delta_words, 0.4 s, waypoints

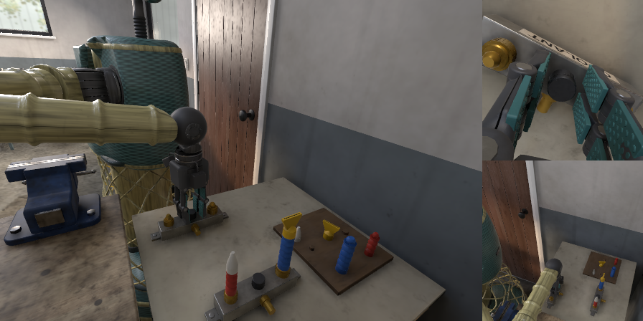R -112 381 500, 0 100 0, 76 0 65, 35. Base. Camera 434, 2 41 91, 100 -5 0

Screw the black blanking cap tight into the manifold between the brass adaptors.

R up 1 near 1 tipaway 0 close 35 B500500500
